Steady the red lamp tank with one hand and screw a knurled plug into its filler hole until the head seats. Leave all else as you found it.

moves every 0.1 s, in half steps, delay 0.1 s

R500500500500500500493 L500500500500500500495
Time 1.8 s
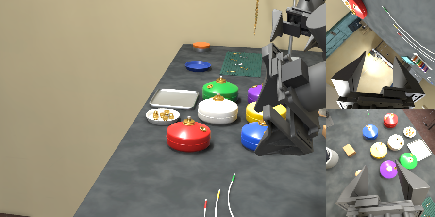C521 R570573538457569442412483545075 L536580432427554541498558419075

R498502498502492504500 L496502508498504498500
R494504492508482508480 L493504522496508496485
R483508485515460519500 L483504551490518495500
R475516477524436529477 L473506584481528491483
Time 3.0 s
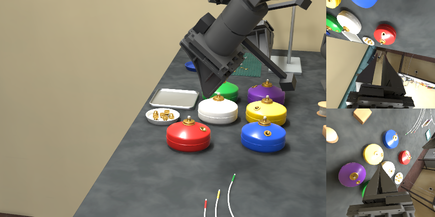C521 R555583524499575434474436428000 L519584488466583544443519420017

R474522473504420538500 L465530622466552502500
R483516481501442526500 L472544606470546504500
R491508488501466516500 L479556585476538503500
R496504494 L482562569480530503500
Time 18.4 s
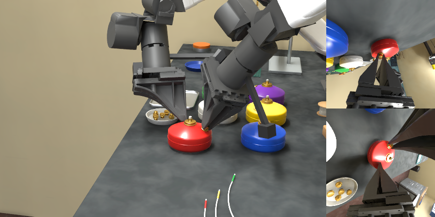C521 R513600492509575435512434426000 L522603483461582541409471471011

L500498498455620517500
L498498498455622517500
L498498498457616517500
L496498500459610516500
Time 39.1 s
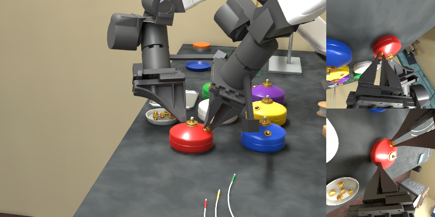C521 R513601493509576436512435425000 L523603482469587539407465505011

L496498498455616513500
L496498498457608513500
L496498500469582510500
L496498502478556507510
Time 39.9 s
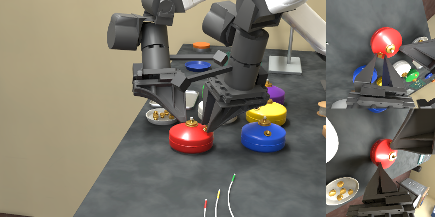C521 R513601493509576436512435425000 L523602481491597523455476586021

L498500500508482498500
L500500500516460497500
L500498500528430494500
L500498500538404492500
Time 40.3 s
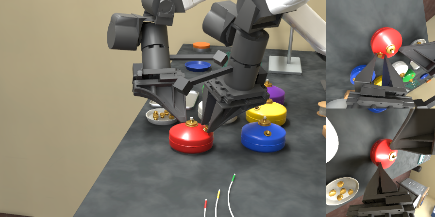C521 R513601493509576436512435425000 L523602481488595527441471576021

L500498504543392489500
L500500504545390489500
L500498502545388489500
L500498502545388489500
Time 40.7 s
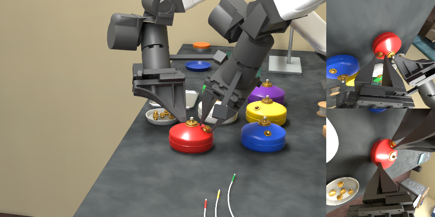C521 R513601493509576436512435425000 L523602482470587539407464511021

L498498502545386489500
L498498502545388489500
L498498502545388489500
L496498500545386489500
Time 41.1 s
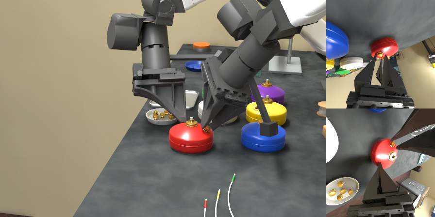C521 R513601493509576436512435425000 L523602482447578531432482429021

L496498500545386489500
L496498500545386489500
L498500500545386489500
L498502498545386489500
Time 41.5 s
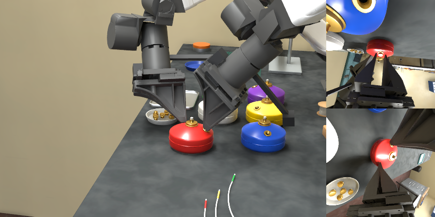C521 R513601493509576436512435425000 L522602482436577510498511401021

L498502498545386489500
L498500498543392489500
L500500498536410492500
L502502498528432492500
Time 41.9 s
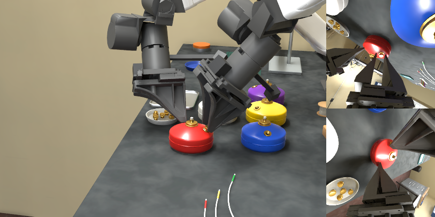C521 R513601493509576436512435425000 L522602482441580491557532424021

L502502498516462495500
hold
hold
L498500500500498500489
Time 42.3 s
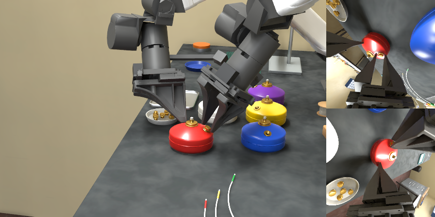C521 R513601493509576436512435425000 L522602482446583485573537443021

L498500498500500500500
L500500498496514500500
L498500498488532503497
L500502500476562505500
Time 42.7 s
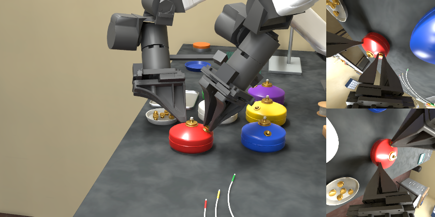C521 R513601493509576436512435425000 L522602481446583486570536439011

L500502502465588510500
L502502502459606512500
L502500500453616513500
L502500500451622513500
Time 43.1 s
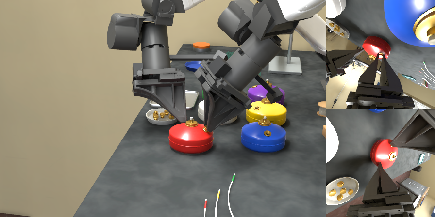C521 R513601493509576436512435425000 L522602482437578503522521405011

L504500498451622513500
L504500498453620513500
L502502498453620513500
L502502498451620513500
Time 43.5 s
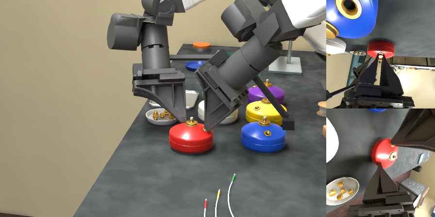C521 R513601493509576436512435425000 L523603482443577527446490416011

L502500498453618513500
L500500498453618513500
L500498498453620513500
L500498498455620513500
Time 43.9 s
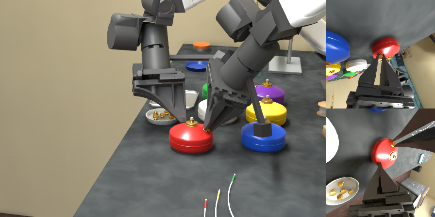C521 R513601493509576436512435425000 L523603481463584539407467484011

L498498498455620513500
L498498500455614513500
L496498500459606512500
L498498500469582510500
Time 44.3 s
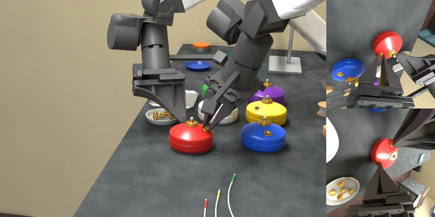C521 R513601493509576436512435425000 L523603481485594532429467562011

L500500502478556505510
L498500502488530503500
hold
hold
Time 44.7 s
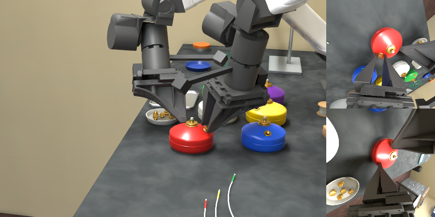C521 R513601493509576436512435424000 L523603481491597523455475586021

L500500500502496500500
L500500498510476497500
L500498498520452495500
L500498502532420492500
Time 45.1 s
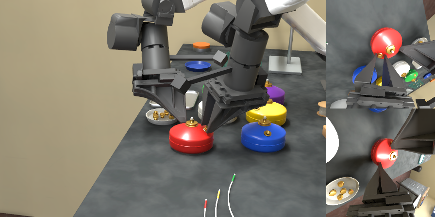C521 R513601493509576436512436424000 L523603481489595528443471577021

L500498504541396490500
L500498504547382489500
L500498502549378487500
L498498502549376487500
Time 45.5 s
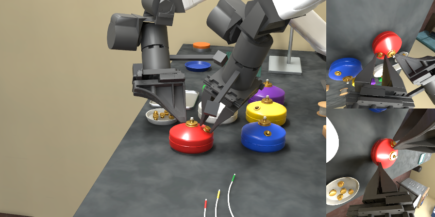C521 R513601493509576436512436424000 L523602481473588539409463521021

L496500502549378487500
L496500502549376487500
L498500502549376487500
L498498502549376487500
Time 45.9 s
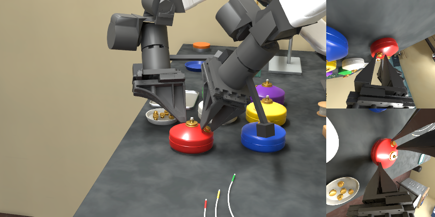C521 R513601493509576436512436424000 L523602482450579534424478439021

L498498502549376487500
L496500500549376487500
L496500498549374487500
L498500496549376487500
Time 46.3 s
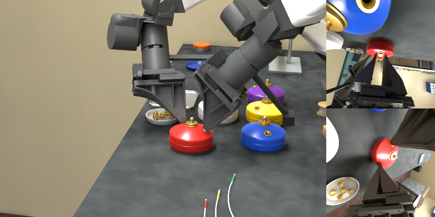C521 R513601493509576436512435424000 L522602482437577512493510401021

L498500496547378487500
L498500496539396490500
L498500498530422492500
L500500498518454497500
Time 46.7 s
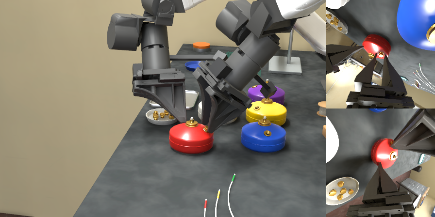C521 R513601493509576436512435424000 L522602482443581489561534428021

hold
hold
hold
L502500500500500500488
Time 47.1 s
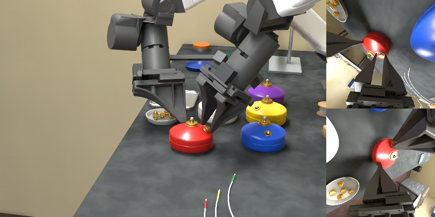C521 R513601493509576436512435424000 L522602481445582486570537439021

L504502500498502500500
L504502500494510500500
L502502502490524503500
L502502502482548503500
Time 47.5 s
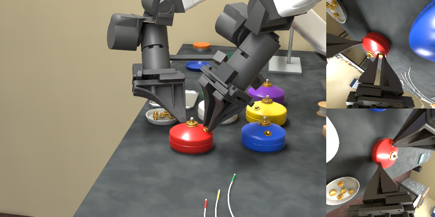C521 R513601493509576436512436424000 L522602481443581488564535431011

L502504502472570506497
L504504502466586508500
L504502502462594508500
L506502502460596508500
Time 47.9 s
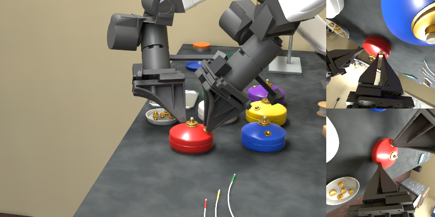C521 R513601493509576436512436424000 L522602482436577502523521405011

L506502500460596506500
L506502500460596508500
L506502498460596508500
L506504498460594508500
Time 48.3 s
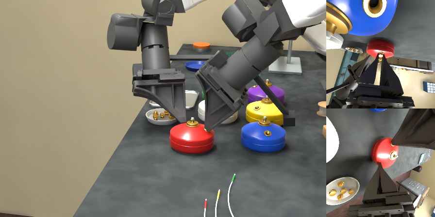C521 R513601493509577436512436424000 L523602482439576522462496408011

L504504496460594508500
L504502496462594508500
L502502496462594508500
L502502498460594508500
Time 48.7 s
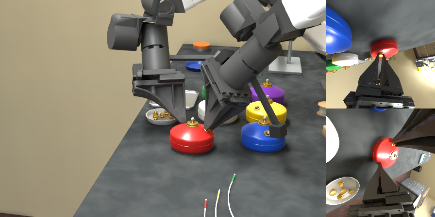C521 R513601493509577436512436424000 L523603482453580537417474450011

L502500498461594510500
L502500498463596510500
L502500498465594510500
L502502500464594508500
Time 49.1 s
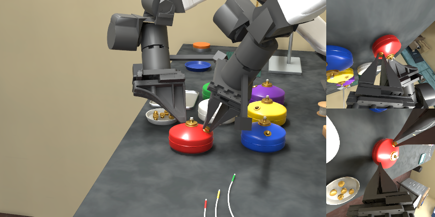C521 R513601493509577437511436424000 L523603481470587539408463512011

L502502500462594508500
L502502502464592508500
L502500502466586506500
L504500504474570503500
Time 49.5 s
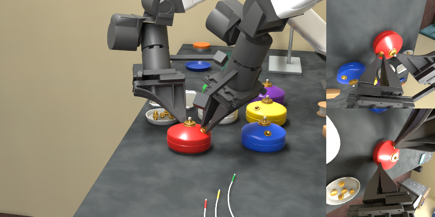C521 R513601493509577437511436424000 L523603480485595529434469569011

L504500504484548503510
L504500506494526500500
hold
hold
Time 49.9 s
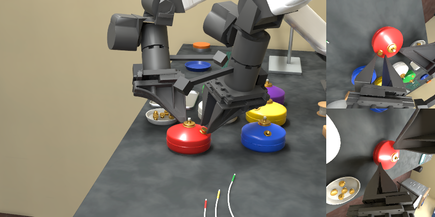C521 R513601493509577437512436424000 L523603481489596525451473583021

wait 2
R496512504 L504494502
R500510506504500502500 L506484500500500500505
R500506504502500500500 L514468491500500502500
R500502502502500500500 L523454485500498506520
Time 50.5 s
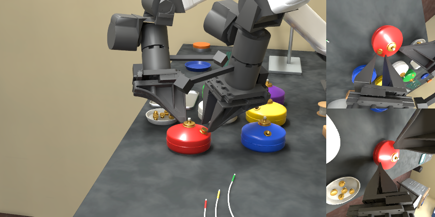C521 R513601493509577436511436424000 L524601481489596525451473583026

R500496504 L536440472503498516500
R498492508502498502510 L548432461503496524510
R501480516502498502507 L559426455506494530500
R503468524502500500523 L561428454508492530500
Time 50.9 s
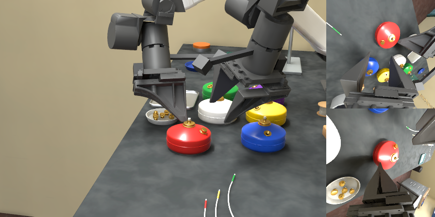C521 R513600494509577436512436424010 L531589475478594527453466581055

R508458538 L550444461507494524500
R513450547500500500532 L534462472505494516500
R519446553500500502500 L519480485502496508500
R523446553
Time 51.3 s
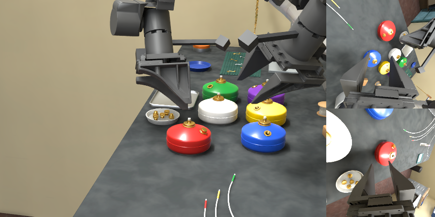C521 R515590502509577437512436424045 L539579469463588530456455577055

R521456543
R514470529
R507484516
hold
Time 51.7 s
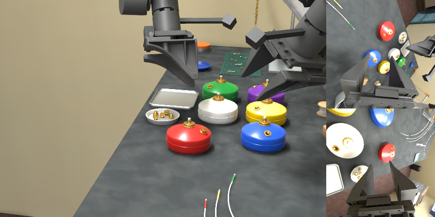C521 R518584508509577437512437424045 L539579469463588531456455577055

R500496502
hold
hold
hold
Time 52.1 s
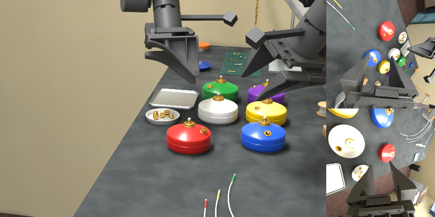C521 R518584509508577437512437424045 L539579469463588531456455577055

hold
hold
hold
hold
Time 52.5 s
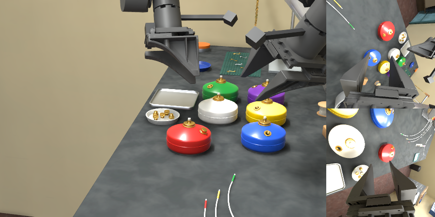C521 R518584509508577437512437424045 L539579469463588531456455577055

hold
hold
hold
hold
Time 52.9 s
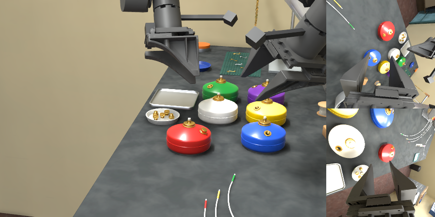C521 R518584509508577437512437424045 L539579469463588531456455577055

done
